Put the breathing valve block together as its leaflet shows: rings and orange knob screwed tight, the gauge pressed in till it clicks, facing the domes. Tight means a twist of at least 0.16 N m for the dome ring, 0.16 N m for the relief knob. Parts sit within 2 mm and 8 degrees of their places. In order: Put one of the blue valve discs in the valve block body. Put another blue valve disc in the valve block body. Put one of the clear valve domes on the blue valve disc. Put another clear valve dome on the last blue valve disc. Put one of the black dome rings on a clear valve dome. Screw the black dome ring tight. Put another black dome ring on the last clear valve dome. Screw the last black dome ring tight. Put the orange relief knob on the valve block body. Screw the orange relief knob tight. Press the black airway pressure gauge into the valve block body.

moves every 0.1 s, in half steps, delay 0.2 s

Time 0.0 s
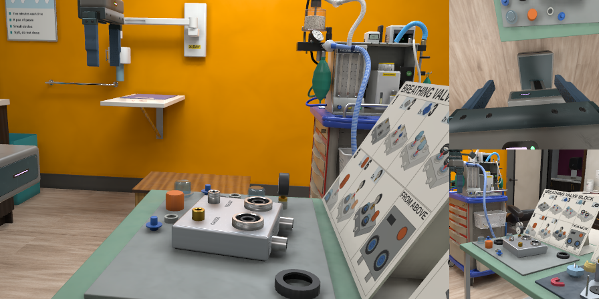C511 R440504466500600500492500400110e362414440

hold
B505500500
B515500499
B524500499
B524500499
B514500499
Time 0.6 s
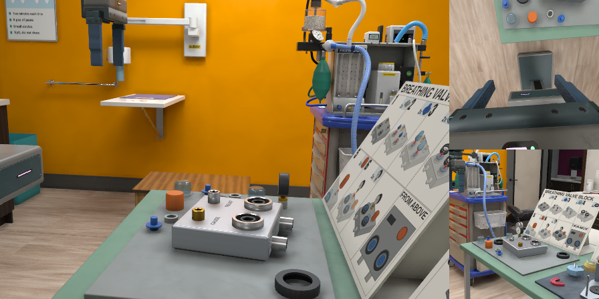C511 R444504465500600500492500400110e364414440

hold
hold
hold
hold
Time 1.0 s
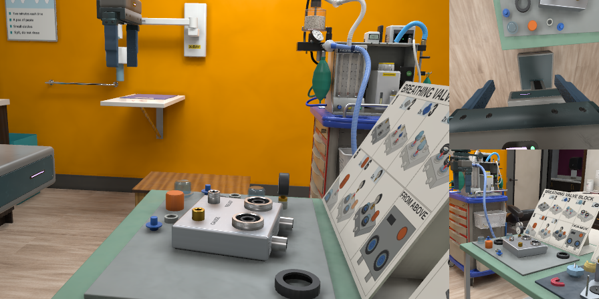C511 R449504465500600500492500400110e371414440

hold
hold
R511510502
R527522506
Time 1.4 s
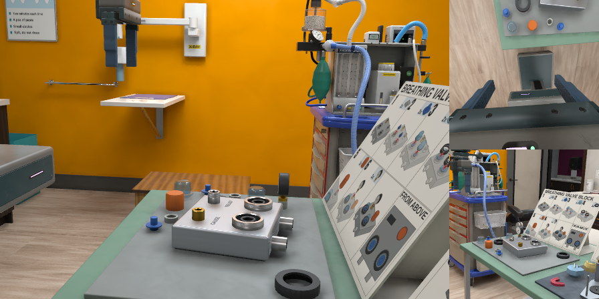C511 R449504465500600500492500400110e371414440

R549540512500498500500
R564556516
R574566520500498500500
R580568519500498500460
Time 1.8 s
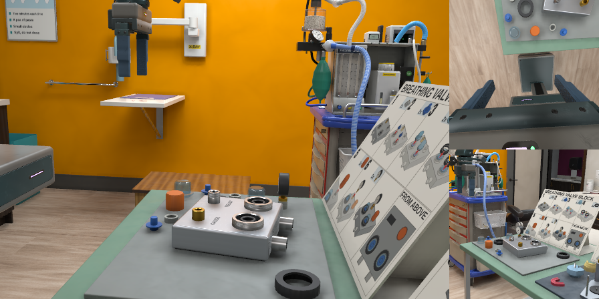C511 R456510466500600500493500400110e377415442

R580568519500498500460
R580570519500498497460
R579572521500496497460
R574574520
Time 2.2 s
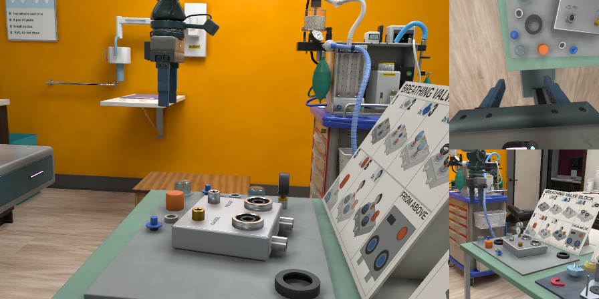C511 R473524470499600500494500400069e398419450

R566580517501498499500
R553588513501498499500
R537594510
R524594506500498500500
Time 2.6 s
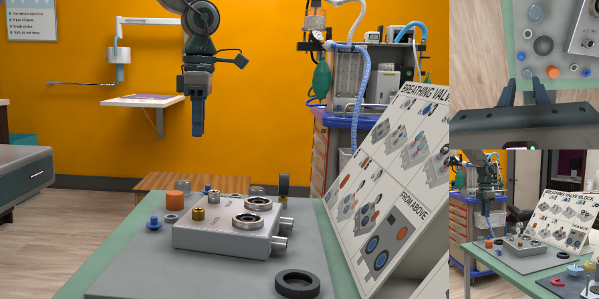C511 R488541474500600500496500400030e417428456

R511572502
R504546501501498499500
R500520500
hold
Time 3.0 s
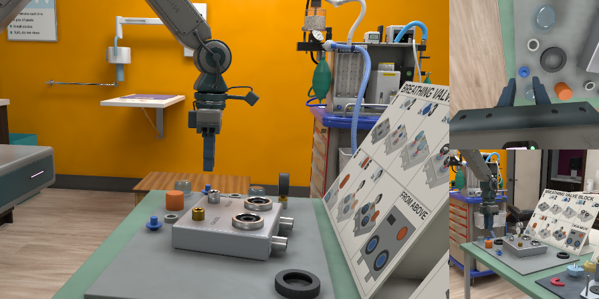C511 R492558475499600500497500400030e430438459

R500500500
hold
R500502500
R499516499
R499530499
R499538499
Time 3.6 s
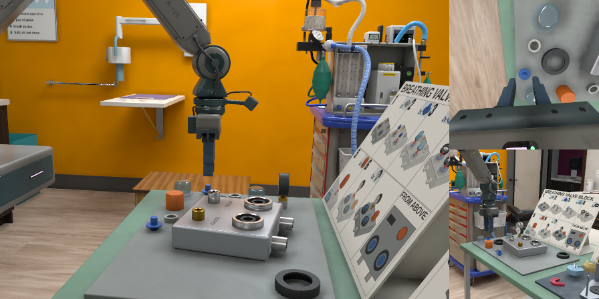C511 R492560475500600500498500400030e431439460

R499536499
R497524500
hold
hold
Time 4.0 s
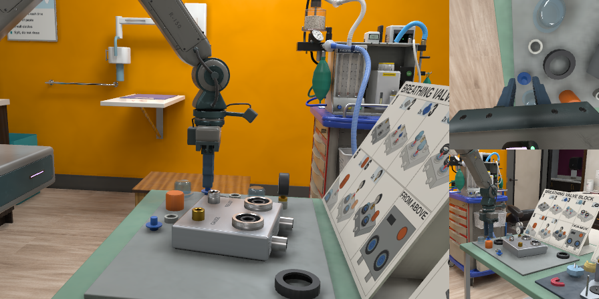C511 R492567475500600500498500400030e435442460

R501498499500500500470
hold
hold
hold
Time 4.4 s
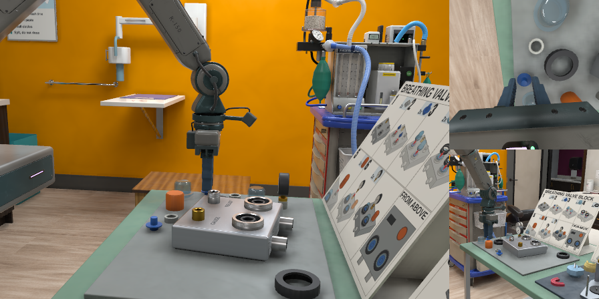C511 R492568475500600500498500400015e435443461

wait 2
R500486500
R499466499
R501440490499498499500
R505424477500496500500
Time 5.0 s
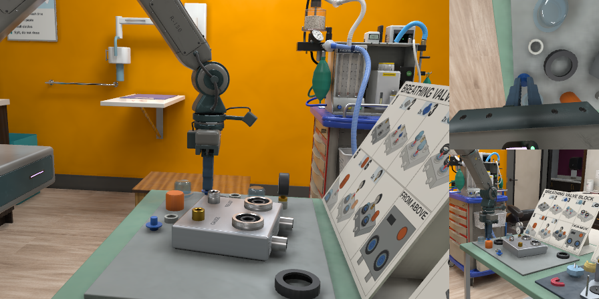C511 R492567475500600500498500400010e435442460

R514432450500496500500
R522454423500496500500
R527476403
R528488398499496501500
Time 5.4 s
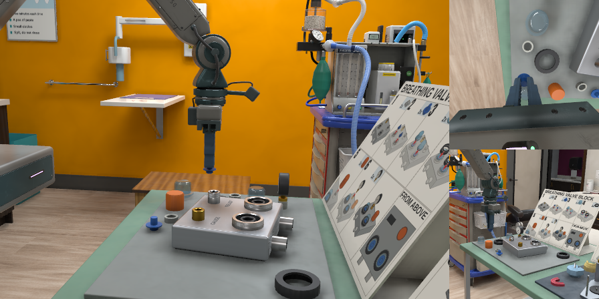C511 R493553470500600500500500400010e429436456

R528494398
R528496398500496500500
R528496398
R527496397500496500500
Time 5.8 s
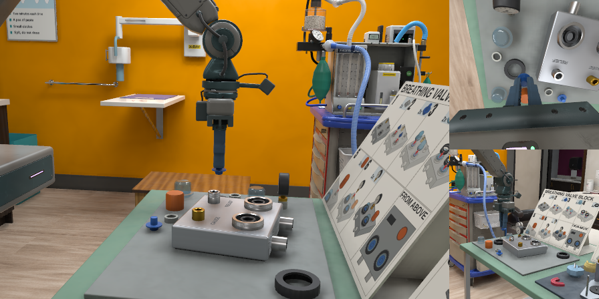C511 R499550449500600500502500400010e430436446

R527496397
R528496398499496499500
R527496403
R526496410500498500500
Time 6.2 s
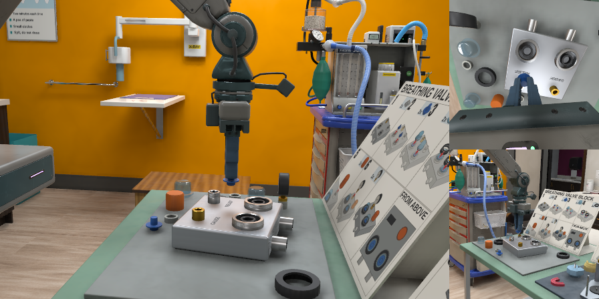C511 R504549427500600500505500400010e434438436

R518496430500498500500
R512498454
R505498480
hold
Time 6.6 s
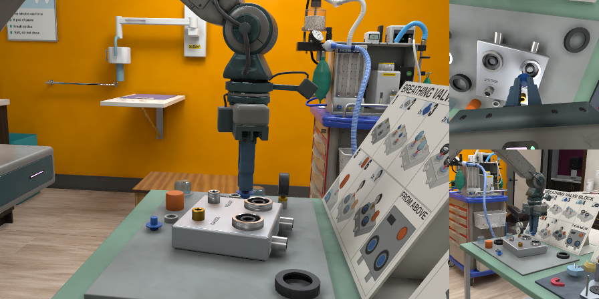C511 R509548409500600500507500400010e437443427

hold
hold
R501514501
R503530503
R502540504
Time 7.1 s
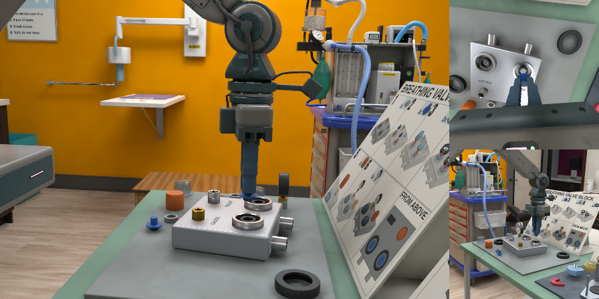C511 R510548406500600500507500400010e437443426

R500538503
R500530500
R500522500
R500510500
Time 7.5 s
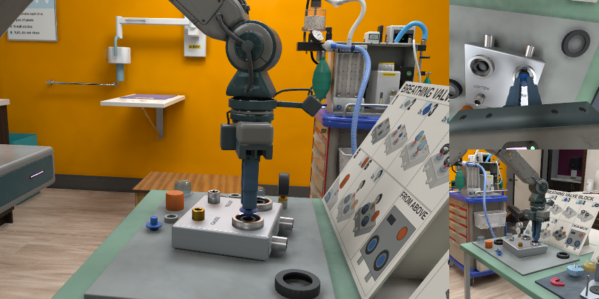C511 R510555407500600500507500400010e440446425

R500504500
hold
hold
R500504500500498500515
hold
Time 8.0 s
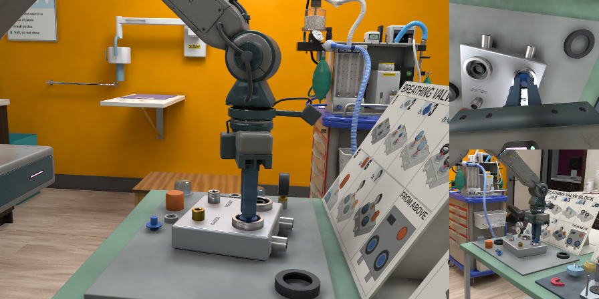C511 R510558407500600500507500400010e441447425

R500502500500500500500
hold
R497492500
R493480502
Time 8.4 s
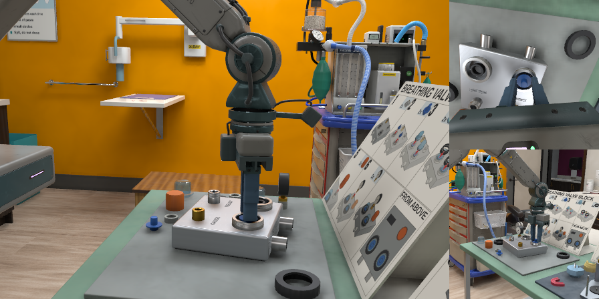C511 R510558407500600500508500400025e441448425

R474472511500498500500
R444470525
R421480533500498500505
R408492538500496500500
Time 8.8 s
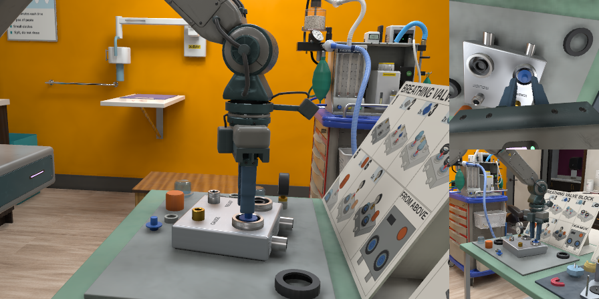C511 R508555407500600500508500400025e439445426

R404506539
R404510539
R408518538501498501500
R415530536501496501500
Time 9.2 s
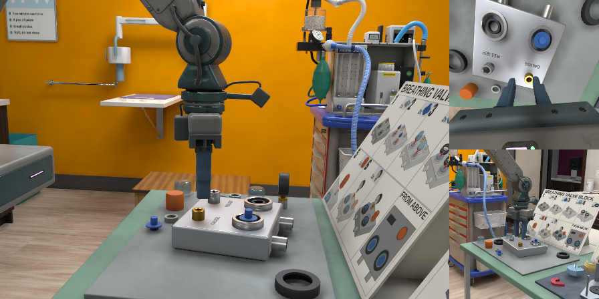C511 R490553415501600500510500401030e427434430

R436536528
R465536517499498501500
R487526505
R497512500
